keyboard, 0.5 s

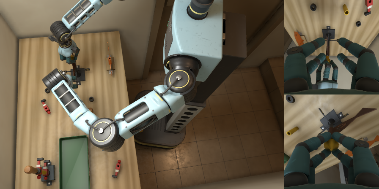R -271 1097 604, 0 100 0, 44 0 90, 0, tips 19 -8 130, 19 8 130, -19 7 130, -19 -9 130. L -265 1045 440, -5 94 34, -99 0 -15, 24, tips 19 20 131, 19 -20 131, -19 -20 131, -19 20 131. Base. Camera 1300, 7 93 36, 100 -8 0

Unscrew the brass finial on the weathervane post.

R> r1 q64 thumb 0 -3 1 index 0 7 3 middle 0 6 2 ring 0 -6 3 L> x1
